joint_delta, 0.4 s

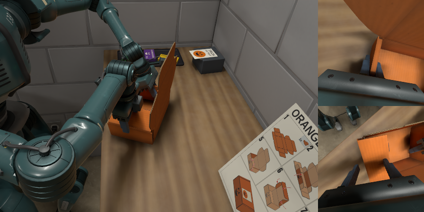R joints 81 11 -89 96 -99 77 -87, 404 75 100, 3 23 -97, 13 96 23, 70. L joints 73 69 -100 116 -133 51 -123, 466 294 22, 49 -6 -87, -11 -99 0, 9. Torso joints 458. Base. Camera 552 -491 660, -8 75 -65, 99 14 4

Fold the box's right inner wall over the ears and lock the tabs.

R502424438446416508549490 L485495495490475484519497 T499
